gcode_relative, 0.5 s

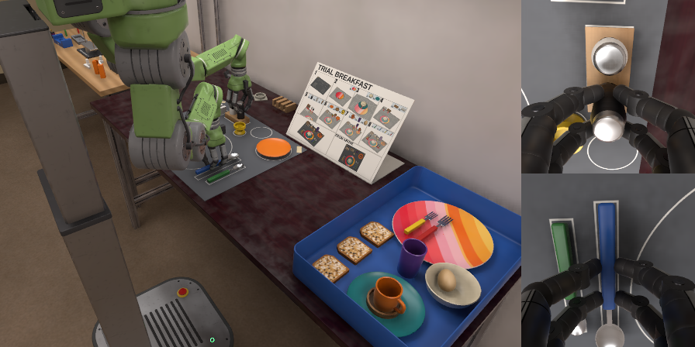R 339 125 30, 0 0 -100, -9 100 0, 9, tips 18 -12 147, 18 13 146, -18 13 146, -18 -12 146. L 595 363 65, 0 0 -100, 99 10 0, 7, tips 19 12 145, 18 -12 145, -18 -11 145, -18 11 145. Base. Camera -153 -893 823, 45 66 -60, 83 -56 0

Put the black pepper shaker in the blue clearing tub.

T1 G91 G1 X13.5 Y-12.1 Z99.7 A-0.2 B0.0 C0.6 S0.0
T2 G91 G1 X-10.5 Y-30.9 Z86.9 A0.0 B0.0 C0.0 S0.0
T2 M100 (thumb) -0.7 -3.3 -1.5
T2 M100 (index) 0.0 4.6 -3.5
T2 M100 (middle) 0.0 4.4 -2.8
T2 M100 (ring) 0.0 -5.5 -3.1
